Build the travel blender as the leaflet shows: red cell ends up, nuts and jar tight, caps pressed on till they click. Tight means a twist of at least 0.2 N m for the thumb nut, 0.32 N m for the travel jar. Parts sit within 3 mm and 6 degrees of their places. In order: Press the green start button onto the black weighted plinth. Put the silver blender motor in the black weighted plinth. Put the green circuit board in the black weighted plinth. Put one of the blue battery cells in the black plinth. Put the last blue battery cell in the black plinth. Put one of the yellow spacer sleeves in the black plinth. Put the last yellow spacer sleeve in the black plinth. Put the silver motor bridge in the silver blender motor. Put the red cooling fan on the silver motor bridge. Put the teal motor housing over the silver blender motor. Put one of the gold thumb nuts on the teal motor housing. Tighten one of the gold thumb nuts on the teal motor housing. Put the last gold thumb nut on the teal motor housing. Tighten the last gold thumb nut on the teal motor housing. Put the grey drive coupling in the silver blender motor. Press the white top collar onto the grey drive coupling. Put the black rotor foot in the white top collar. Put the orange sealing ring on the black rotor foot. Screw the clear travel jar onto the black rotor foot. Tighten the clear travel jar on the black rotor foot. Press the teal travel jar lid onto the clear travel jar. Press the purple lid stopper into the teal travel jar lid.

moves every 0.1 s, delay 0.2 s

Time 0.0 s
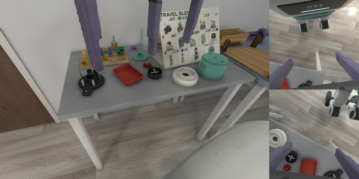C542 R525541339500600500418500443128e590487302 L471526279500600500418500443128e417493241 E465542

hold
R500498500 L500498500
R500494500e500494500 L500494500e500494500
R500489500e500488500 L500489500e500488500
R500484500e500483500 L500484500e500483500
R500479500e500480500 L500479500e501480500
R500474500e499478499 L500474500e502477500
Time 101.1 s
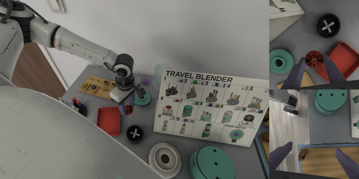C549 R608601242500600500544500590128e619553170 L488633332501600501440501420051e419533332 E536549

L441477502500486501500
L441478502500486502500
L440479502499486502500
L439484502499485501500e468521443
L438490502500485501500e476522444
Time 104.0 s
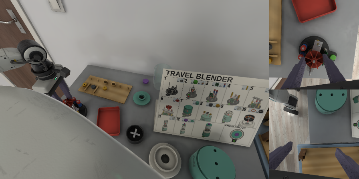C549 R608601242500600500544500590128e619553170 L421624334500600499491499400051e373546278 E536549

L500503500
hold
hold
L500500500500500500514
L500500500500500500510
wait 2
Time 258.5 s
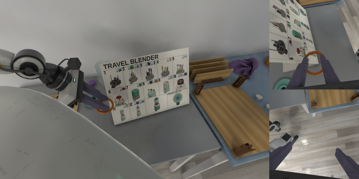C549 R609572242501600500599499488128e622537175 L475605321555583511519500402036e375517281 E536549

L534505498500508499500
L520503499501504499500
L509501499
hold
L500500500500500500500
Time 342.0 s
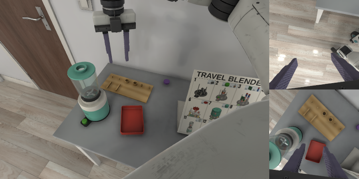C549 R486582358500600498598500521053e553519330 L393601254500600500600500499100e374551184 E470549

R541537522505494501500
R541537522505494501500
R541536522505494502500
R541536522505494502500
R542537522504494502500
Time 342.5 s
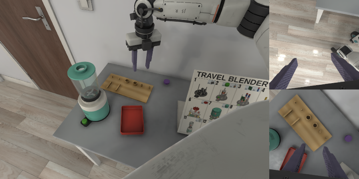C549 R509602370497600508595500533053e575528329 L393601254500600500600500499100e374551183 E470549

R541537522505494502500e525512490
R541536522505494502504e523509489
R541535522505494502500
R540535522505494502500
R536532520505494502500
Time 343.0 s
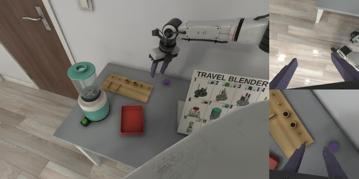C549 R533623382492598516590501544053e590536323 L393601254500600500600500499100e374551184 E470549

R531527516504495502500
R522518511503497502497
R513511507
R506505503501499500500
R501501501500499500507
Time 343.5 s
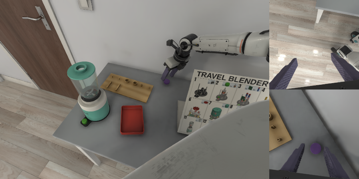C549 R549637391486597522586501551057e596542319 L393600254500600500600500499100e374551184 E470549

R500500500500500500500
R499500500
hold
hold
hold
hold
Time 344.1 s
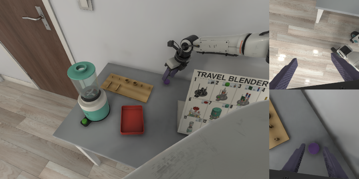C549 R550638392486597522585500552054e597543319 L393600254500600500600500499100e374551184 E470549

R500507500
R499514500500501499500
R499516500
R500513500
R500508500
R500504500
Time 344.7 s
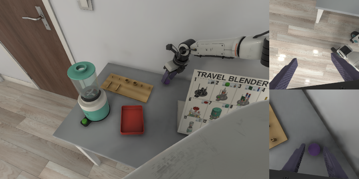C549 R550643392487597522586500551054e595545320 L393600254500600500600500499100e374551184 E470549

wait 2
R500500500500500500460
R500500500500500500460
R500500500500500500460
R500500500500500500460
R500500500500500500490
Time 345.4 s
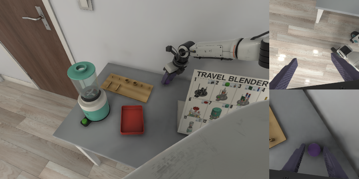C549 R550645392487597522586500551045e594546320 L393600254500600500600500499100e374551184 E470549

R500500500500500500490
R500500500500500500490
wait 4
R499492500
R497483498
R487475493
R475470487
R466466482
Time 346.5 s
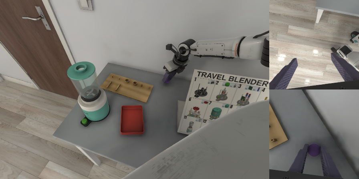C549 R549641391487597522586500551036e595544320 L393600254500600500600500499100e374551184 E470549

R461463480e498485502
R459462479e493485505
R459463478e490487507
R459464478e486488508
R459463479
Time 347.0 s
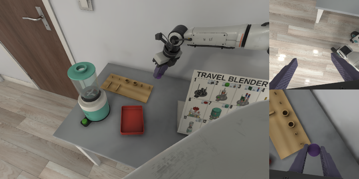C549 R530622382487597523586499551036e595537320 L393601254500600500600500499100e374551184 E470549

R459462479
R459463479
R459463479
R459463479
R459463479e468481508
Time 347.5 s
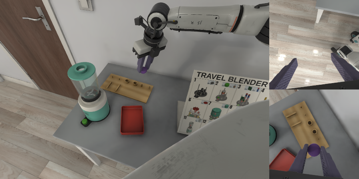C549 R508602370487597522586500551036e585531325 L393601254500600500600500499100e374551184 E470549

R459463479e466478506
R459463478
R457465478
R455469477
R453474476
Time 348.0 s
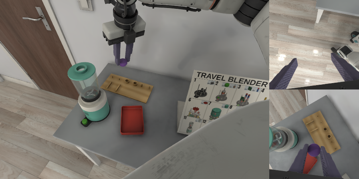C549 R485581358487597522586500551036e567520329 L393601254500600500600500499100e374551184 E470549

R452479475
R454484476
R462491480
R472499486
R484506493
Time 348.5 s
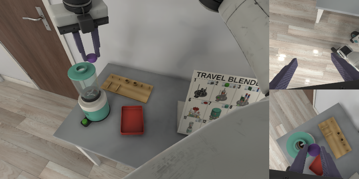C549 R459567344488597522586499551036e541512327 L393601254500600500600500499100e374551184 E470549

R493511497
R499508499
hold
hold
hold
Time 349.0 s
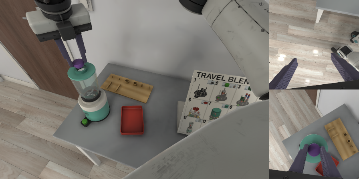C549 R450570340487597522586500551036e534513325 L393601254500600500600500499100e374551183 E470549

R500503501
R500505501
R500506500e502500500
R500506500e502500500
R500506500e501500500
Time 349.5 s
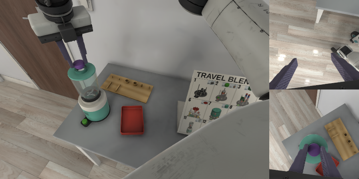C549 R450571340487597522586500551036e534513326 L393601254500600500600500499100e374551183 E470549

R500506500e501503501
R500503500e501502501
hold
hold
hold
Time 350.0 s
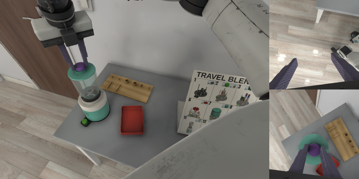C549 R450574340487597522586500551036e534514326 L393601254500600500600500499100e374551183 E470549

R500502500
R500504500
R500506500
R500506500
R500507500
R500506500
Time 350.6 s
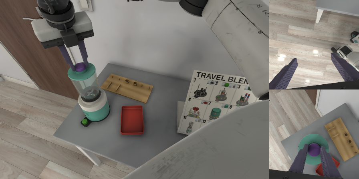C549 R450574340487597522586499551036e534514326 L393601254500600500600500499100e374551184 E470549

R500504500
R500502500
R500499500
R500497500
hold
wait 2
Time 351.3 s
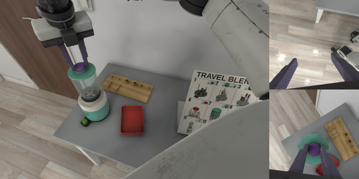C549 R451573340487597522586500551036e534514326 L393601254500600500600500499100e374551183 E470549

R500500500
R500501500500500500515
R500501500500500500510
hold
hold
hold
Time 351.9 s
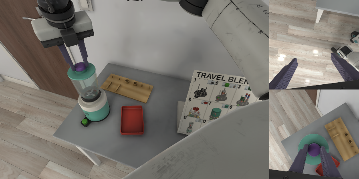C549 R450574340487597522586500551037e534514326 L393601254500600500600500499100e374551183 E470549

hold
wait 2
R500492500
R501484500
R504479499499499500500
R510479499499498500500
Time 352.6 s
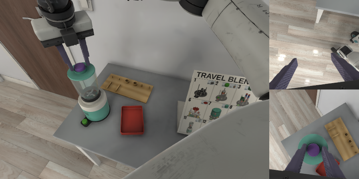C549 R451572340487597522586500551046e534513326 L393601254500600500600500499100e374551183 E470549

R524490498498496499500
R538504496497493498504
R548514496496491497500
R552519496496491497500
R552524495496491497500
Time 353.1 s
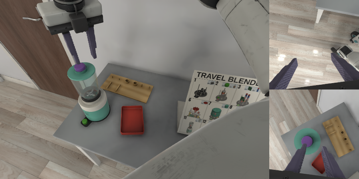C549 R461566339487597518582500557046e544511327 L393601254500600500600500499100e374551183 E470549

R552527495496491496500
R552528495496491496500
R552528495496491496500
R553528496496491495500e544514489
R553528496496491495500e541513486
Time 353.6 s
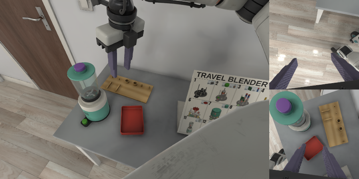C549 R490579337490599510571500571050e572520328 L393601254500600500600500499100e374551183 E470549

R551527496497491496500e541514483
R551527496497491496500
R546524496497492496500
R538520496498493496500
R526513497499495497500
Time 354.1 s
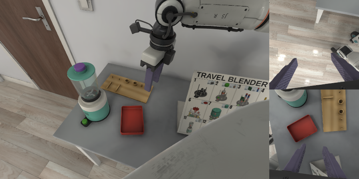C549 R519595334496600502557500582050e596529319 L393601254500600500600500499100e374551183 E470549

R516508499499498498500
R507504500499499499500
hold
hold
hold
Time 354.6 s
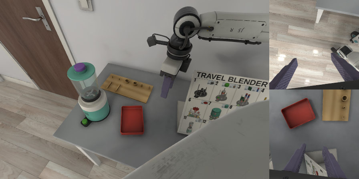C549 R532601333500600500550500586050e605532313 L393601254500600500600500499100e374551183 E470549

hold
hold
hold
hold
hold
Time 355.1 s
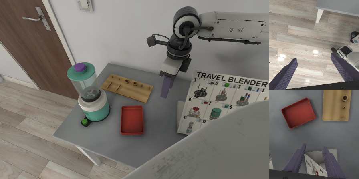C549 R532601333500600500550500587050e605532313 L393601254500600500600500499100e374551183 E470549

hold
hold
hold
hold
hold
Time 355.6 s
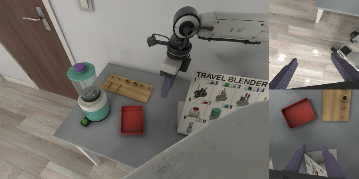C549 R532601333500600500550500586050e604532313 L393601254500600500600500499100e374551183 E470549

done
